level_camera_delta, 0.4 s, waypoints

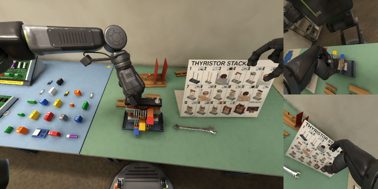R 404 248 302, 0 100 0, 0 0 100, 62, tips 15 8 124, 23 85 125, 6 85 126, -10 41 66, -21 39 59. L -46 367 256, 0 100 1, -51 -1 86, 5, tips 18 -32 106, 18 -60 106, 6 -44 69, -10 -40 60, -21 -40 55. Base. Head 0 48. Camera 564, 0 79 62, 100 0 0

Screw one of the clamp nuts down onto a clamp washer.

R501501500500500500501t500500500r500500499l500500499 L501500497499611502495t500492496i501506497m500500496r500499496l500499497 B500500500 E501500
